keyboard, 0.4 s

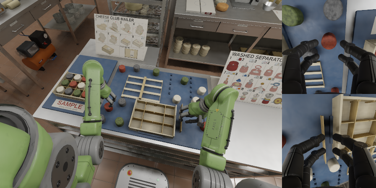R 235 651 285, -30 95 7, -93 -31 20, 15, tips 18 -16 147, 18 16 147, -18 16 147, -18 -16 147. L -200 644 381, 0 100 0, -95 0 30, 46, tips 18 31 147, 18 -31 147, -18 -31 147, -18 31 146. Base. Head 12 56. Camera 748, 0 83 56, 100 0 0

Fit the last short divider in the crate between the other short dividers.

R> f11 w1
